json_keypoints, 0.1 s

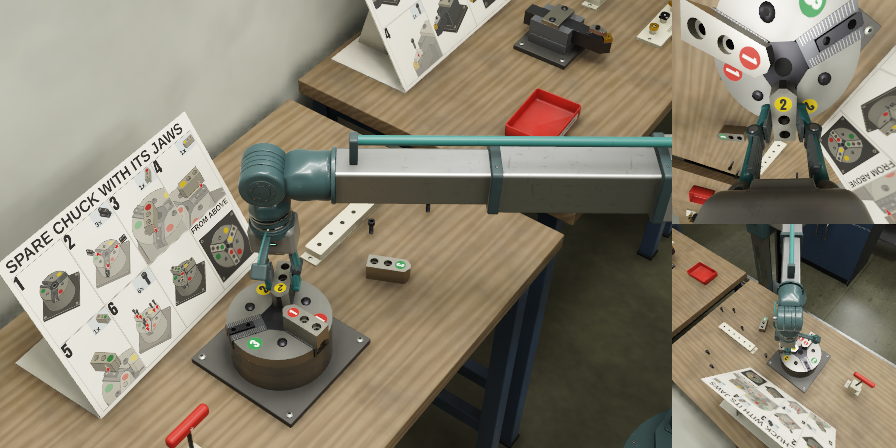R 559 -690 125, -4 7 -100, 50 -86 -8, 29. Base. Camera 1376 56 1390, -55 -43 -72, -61 79 -1
{"arm": {"points": [564.1, -698.7, 244.7, 546.8, -669.4, 127.0, 571.2, -711.4, 123.1]}, "base": [0.0, 0.0, 0.000]}

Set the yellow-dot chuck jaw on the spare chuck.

{"arm": {"points": [559.7, -693.0, 245.0, 552.6, -680.0, 125.5, 562.9, -697.6, 124.7]}}
